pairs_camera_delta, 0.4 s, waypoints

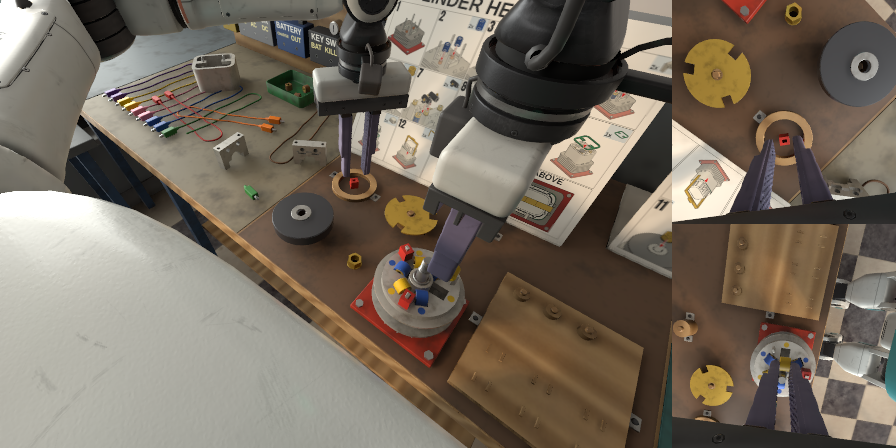R 115 37 317, 0 63 77, -61 61 -50, 13. L 35 -101 541, 0 63 77, -98 14 -12, 24. Base. Camera 1252, 0 -64 -77

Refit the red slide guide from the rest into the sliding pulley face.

R: position x=+0 y=+1 z=+1 grip=-3 | L: position x=+0 y=+3 z=+4 rotation rx=-0.1 ry=+0.1 rz=-0.1 | base forward=+0 left=+0 turn_left=+0.0
